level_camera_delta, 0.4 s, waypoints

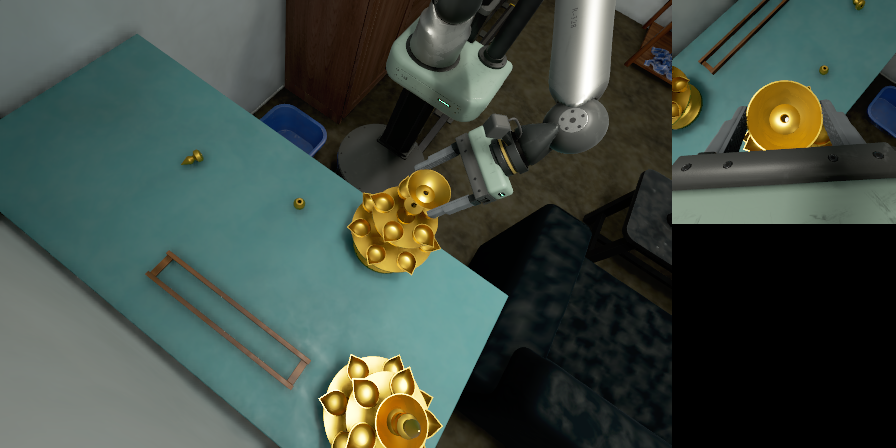R 240 511 292, -65 75 -10, -17 -1 99, 78. Camera 808, 13 91 39, 99 -15 0

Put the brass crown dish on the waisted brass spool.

R498508502500500500490
